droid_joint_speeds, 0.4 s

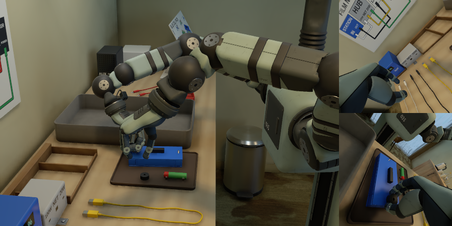R joints 117 6 31 58 3 -87 -128, 526 -74 51, 0 1 -100, -79 62 0, 19, tips 12 24 104, 20 55 105, 6 56 105, -8 36 47. L joints 164 41 39 106 59 -19 -32, 499 269 221, 0 0 -100, -100 0 0, 11, tips 13 -23 104, 13 -56 105, 5 -37 62, -8 -34 56. Torso joints 556. Base. Camera 470 987 630, -5 -91 -40, -100 5 1

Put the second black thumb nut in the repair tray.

[-0.28, -0.57, -0.53, -0.80, -0.90, -0.95, -0.79, 0.95, 0.001, 0.005, -0.003, -0.001, -0.003, -0.001, -0.001, -0.003, -0.002, 0.001, 0.003, 0.000, 0.00, 0.00, 0.00, 0.00, 0.00, 0.00, 0.00, 0.86, 0.000, 0.000, 0.000, 0.000, 0.000, 0.000, 0.000, 0.000, 0.000, 0.000, 0.000, 0.000, 0.000, 0.000, 0.000, 0.000]
